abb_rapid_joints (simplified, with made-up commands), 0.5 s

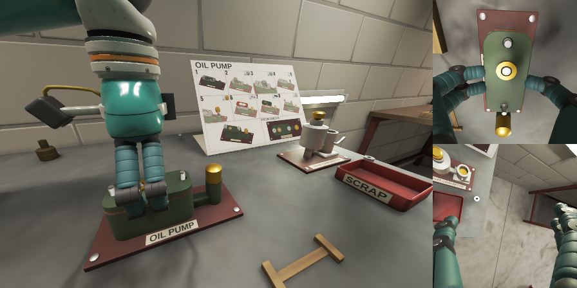R joints 60 97 -11 118 -99 96 -92, 474 -409 1134, 53 -20 -82, 52 -70 50, 126, tips 0 -75 146, 12 74 147, -12 74 147. L joints 82 48 -62 124 -100 98 111, 363 87 879, -1 1 -100, 94 34 0, 46, tips 0 33 131, 12 -30 131, -12 -30 131. Torso joints 446. Base. Camera 198 -1 1022, 92 -1 -39, -2 -100 0
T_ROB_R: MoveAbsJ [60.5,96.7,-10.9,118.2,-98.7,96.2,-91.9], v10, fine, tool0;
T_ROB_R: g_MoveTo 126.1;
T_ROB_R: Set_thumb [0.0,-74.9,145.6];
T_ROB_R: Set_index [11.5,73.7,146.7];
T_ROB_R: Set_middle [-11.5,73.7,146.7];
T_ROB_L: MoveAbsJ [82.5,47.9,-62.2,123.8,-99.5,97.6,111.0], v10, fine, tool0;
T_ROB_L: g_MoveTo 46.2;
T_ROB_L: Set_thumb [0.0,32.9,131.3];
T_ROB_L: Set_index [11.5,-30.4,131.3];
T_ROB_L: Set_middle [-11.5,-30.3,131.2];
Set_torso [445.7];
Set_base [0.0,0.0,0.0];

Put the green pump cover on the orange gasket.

T_ROB_R: Set_index [11.5,73.6,146.8];
T_ROB_R: Set_middle [-11.5,73.6,146.8];
T_ROB_L: MoveAbsJ [82.4,47.9,-62.2,123.7,-99.7,97.5,110.9], v10, fine, tool0;
T_ROB_L: g_MoveTo 91.8;
T_ROB_L: Set_thumb [0.0,60.8,147.6];
T_ROB_L: Set_index [11.5,-62.1,148.1];
T_ROB_L: Set_middle [-11.5,-62.8,147.9];
Set_base [0.0,-0.1,0.0];
